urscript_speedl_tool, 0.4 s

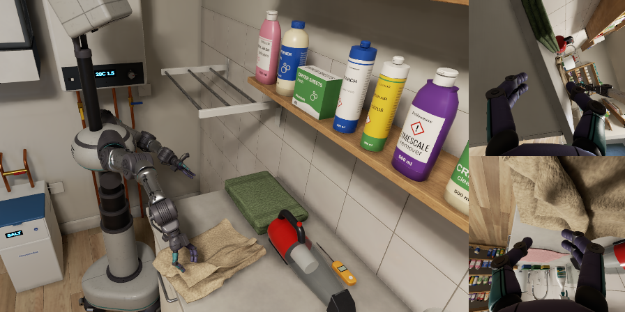R -89 766 658, 41 86 -29, 57 1 82, 34, tips 0 -23 96, 8 22 96, -8 22 97. L -146 820 1207, 74 8 -67, -28 -87 -41, 45, tips 0 29 96, 8 -28 97, -8 -28 97. Camera 843, 3 51 86, 100 -6 0

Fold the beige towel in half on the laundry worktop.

speedl(in_tool([0.015, -0.017, 0.087, -0.40, -0.18, 0.14]), a=5) # right
rq_move(158) # right
set_thumb([0.000, -0.008, 0.003]) # right
set_index([0.000, 0.006, 0.001]) # right
set_middle([0.000, 0.006, 0.001]) # right
speedl(in_tool([0.000, 0.000, 0.000, 0.00, 0.00, 0.00]), a=5) # left
rq_move(115) # left
set_thumb([0.000, 0.000, 0.000]) # left
set_index([0.000, 0.000, 0.000]) # left
set_middle([0.000, 0.000, 0.000]) # left
